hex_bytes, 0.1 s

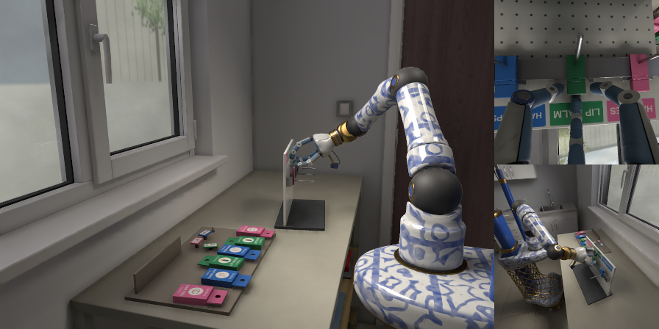R 168 289 1437, -88 47 8, -33 -47 -81, 32, tips 0 -30 147, 27 16 147, -9 5 147. Base. Camera 1351, 0 21 98, 100 2 0

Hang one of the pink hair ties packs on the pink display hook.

8098097AF80480C806C6B8008178047E97E38097D581F806800800800
